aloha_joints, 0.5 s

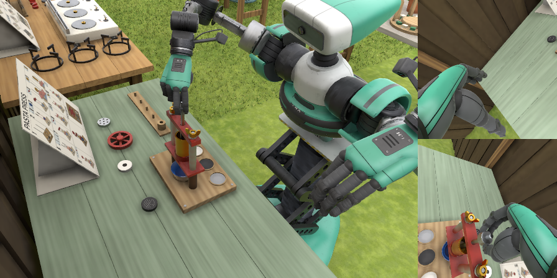R joints 137 51 -98 106 111 -65 6, 507 -89 1058, 0 0 -100, 64 77 0, 17, tips 5 30 123, 24 60 124, 6 65 125, -10 43 56, -22 42 51. L joints 104 66 -28 90 86 -115 4, 458 398 1186, 0 0 -100, -95 30 0, 96, tips 15 12 123, 21 -106 124, 4 -106 125, -13 -107 122, -28 -104 102. Torso joints 157. Base. Camera 836 561 1592, -40 -63 -67, -86 51 3
[1.813, 1.150, -0.494, 1.575, 1.500, -2.004, 0.067, 1.00, 0.015, 0.012, 0.123, 0.021, -0.106, 0.124, 0.004, -0.106, 0.125, -0.013, -0.107, 0.122, -0.028, -0.104, 0.102, 2.389, 0.887, -1.706, 1.849, 1.942, -1.130, 0.112, 0.18, 0.005, 0.030, 0.123, 0.024, 0.060, 0.124, 0.006, 0.065, 0.125, -0.010, 0.043, 0.056, -0.022, 0.042, 0.051, 0.157, 0.000, 0.000, 0.000]

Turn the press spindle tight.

[1.813, 1.151, -0.494, 1.576, 1.500, -2.004, 0.067, 1.00, 0.015, 0.012, 0.123, 0.021, -0.106, 0.124, 0.004, -0.106, 0.125, -0.013, -0.107, 0.122, -0.028, -0.104, 0.102, 2.355, 0.881, -1.677, 1.810, 1.991, -1.150, -0.015, 0.24, 0.005, 0.026, 0.124, 0.024, 0.064, 0.125, 0.006, 0.067, 0.125, -0.010, 0.042, 0.057, -0.022, 0.042, 0.051, 0.157, 0.000, 0.000, 0.000]
